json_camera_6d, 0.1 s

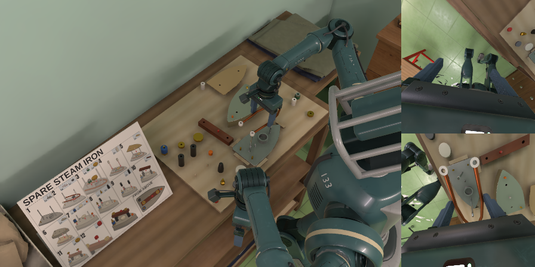R 210 -59 1541, -1 61 79, -65 -61 46, 69. L 115 237 1199, 0 61 79, 30 -76 58, 110. Base. Camera 1361, 0 -61 -79
{"right": {"position": [0.210, -0.059, 1.541], "rotation": [-0.759, 0.513, -0.401, -0.651, -0.606, 0.458], "gripper": 0.069}, "left": {"position": [0.115, 0.237, 1.199], "rotation": [-0.953, -0.242, 0.183, 0.304, -0.755, 0.581], "gripper": 0.110}, "base": [0.000, 0.000, 0.000]}

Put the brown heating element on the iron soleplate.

{"right": {"position": [0.216, -0.034, 1.567], "rotation": [-0.701, 0.563, -0.437, -0.713, -0.554, 0.431], "gripper": 0.064}, "left": {"position": [0.115, 0.237, 1.199], "rotation": [-0.953, -0.242, 0.183, 0.304, -0.755, 0.581], "gripper": 0.110}, "base": [0.000, 0.000, 0.000]}
